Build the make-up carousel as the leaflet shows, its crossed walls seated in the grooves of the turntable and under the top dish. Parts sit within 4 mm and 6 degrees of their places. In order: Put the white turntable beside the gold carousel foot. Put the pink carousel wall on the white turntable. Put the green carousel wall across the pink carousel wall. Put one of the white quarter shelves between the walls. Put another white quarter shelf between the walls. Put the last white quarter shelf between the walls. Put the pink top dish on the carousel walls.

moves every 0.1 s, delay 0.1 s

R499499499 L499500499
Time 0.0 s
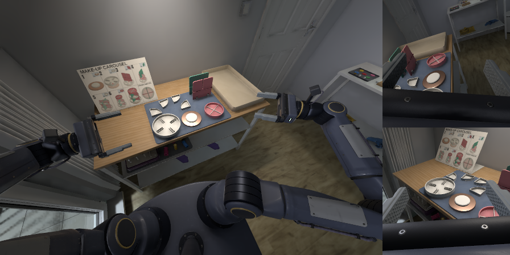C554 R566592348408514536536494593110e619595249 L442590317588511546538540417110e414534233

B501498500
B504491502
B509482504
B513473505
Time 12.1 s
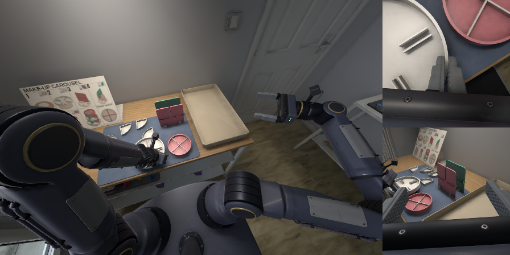C554 R565592348408513536536494593110e619595249 L460662323514590540594500467004e445536272

hold
hold
hold
hold
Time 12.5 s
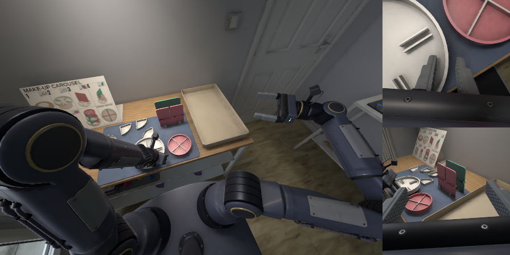C554 R565592348408513536536494593110e619595249 L460662323514591540594500467026e446536272

hold
L500492499500500500504
L500485500
L500481504500502500500
L501480510500505500500
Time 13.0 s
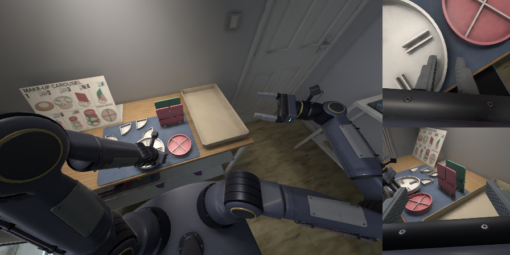C554 R565592348408513536536494593110e619595249 L461656324514591540594500465030e438534267

L502481520500509500500
L503480529501513499500
L504479535501516499500
L505477539501517499500
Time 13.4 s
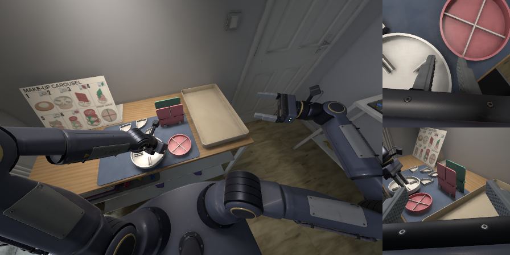C554 R566592348408513536536494593110e619595249 L462648336522590537586500449030e419538269

L506477540501518499500e465523521
L506477540501518499500e466528524
L504477540501518499500e472530526
L505477540501518499500e479531529
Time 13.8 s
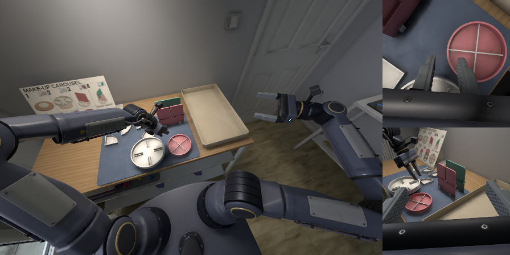C554 R566592348408514536536494593110e619595249 L465638353532590530569500428030e405549279

L505477540501518499500e485533532
L505478539501517499500e494531533
L504478539501517499500
L505478539501517499500
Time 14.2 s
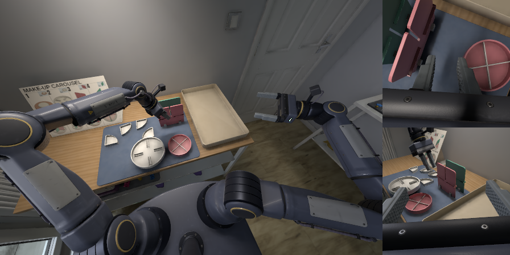C554 R566592348408514536536494593110e619595249 L467628371540589521548500412030e402563293

L504481533501515499500e512530532
L502485526501511499500e513525526
L500489518501508500500
L501492510501505500500
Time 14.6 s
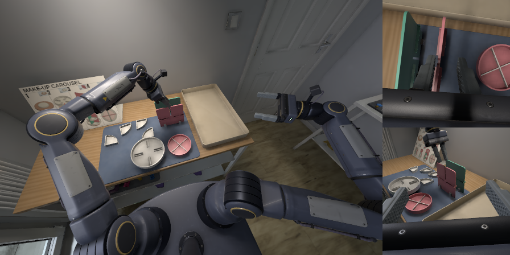C554 R566592348408514536536494593110e619595249 L469622383544589514530500405030e408573305

L500496505
hold
hold
hold
L499505498
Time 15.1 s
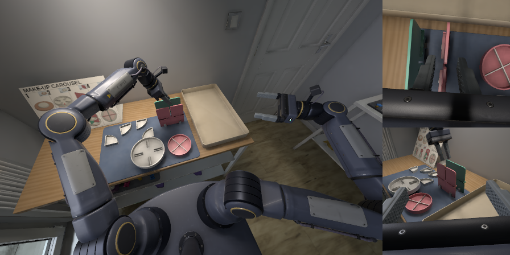C554 R566592348408514536536494593110e619595249 L469621385544589513529500404030e410574306

L499513498
L499522499
L500528499501501499500
L499528498
